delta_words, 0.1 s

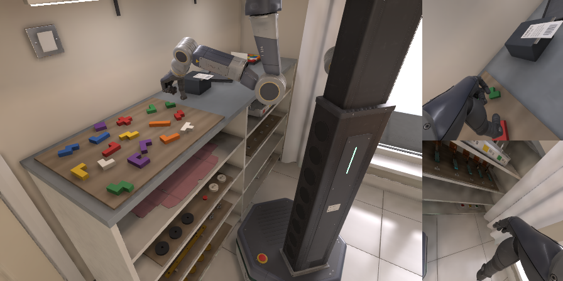R 632 702 1001, 0 100 -1, -22 1 97, 96, tips 15 -12 123, 21 106 124, 4 106 125, -13 107 122, -28 104 102. L -153 393 906, 0 100 1, 64 1 -77, 31, tips 16 -15 108, 16 -79 108, 6 -44 74, -10 -40 66, -21 -39 60. Base. Camera 1327, -2 56 83, 100 4 0

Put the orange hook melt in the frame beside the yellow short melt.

R right 0 tipaway 0t500500500 L left 11 down 4 near 54 ccw 2 open 1t500500500i500500500m500500500r500499499l500500500 B500500500
